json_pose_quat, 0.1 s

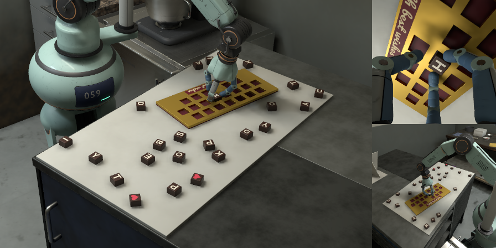R 421 272 960, -28 -4 -96, 95 8 -29, 37, tips 0 -27 147, 22 12 146, -23 13 146. Base. Camera 1744 -713 1962, -69 46 -56, 54 84 3
{"arm": {"position": [0.421, 0.272, 0.960], "rotation": [0.092, -0.668, -0.730, 0.112], "gripper": 0.037, "thumb": [0.000, -0.027, 0.147], "index": [0.022, 0.012, 0.146], "middle": [-0.023, 0.013, 0.146]}, "base": [0.000, 0.000, 0.000]}

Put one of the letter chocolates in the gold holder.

{"arm": {"position": [0.421, 0.272, 0.959], "gripper": 0.044, "thumb": [0.000, -0.028, 0.147], "index": [0.026, 0.016, 0.147], "middle": [-0.027, 0.016, 0.147]}}
